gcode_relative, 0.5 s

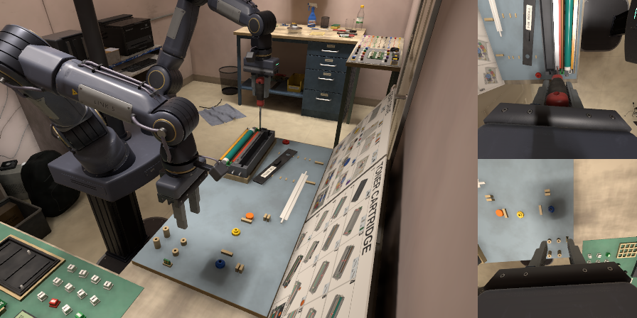R 504 -338 167, 0 0 -100, 1 -100 0, 40. L 445 228 224, 0 0 -100, -99 11 0, 33. Base. Camera 818 -738 636, -36 75 -55, 91 42 -2

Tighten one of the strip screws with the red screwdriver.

T2 G91 G1 X0.5 Y-0.3 Z0.2 A0.0 B0.6 C64.3 S0.0
